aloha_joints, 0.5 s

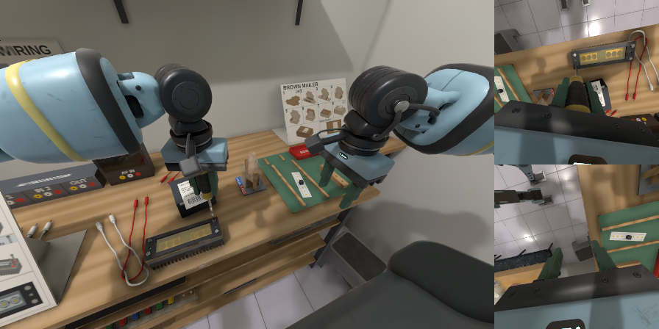R joints 133 71 -85 132 -72 101 -27, 354 -302 191, 0 0 -100, 100 -1 0, 55. L joints 134 7 -92 87 107 -91 57, 464 -36 193, -1 -1 -100, 38 93 -1, 29. Torso joints 406. Base. Head -21 39. Camera 193 -31 473, 72 -28 -63, -36 -93 0
[2.334, 0.124, -1.600, 1.517, 1.872, -1.586, 1.003, 0.26, 2.322, 1.240, -1.484, 2.305, -1.253, 1.767, -0.464, 0.50, 0.406, 0.000, 0.000, 0.000, -0.368, 0.684]

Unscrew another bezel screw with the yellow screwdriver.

[2.435, 0.105, -1.722, 1.513, 1.972, -1.489, 2.158, 0.00, 2.325, 1.240, -1.482, 2.303, -1.250, 1.770, -0.464, 0.50, 0.405, 0.000, 0.000, 0.000, -0.369, 0.684]
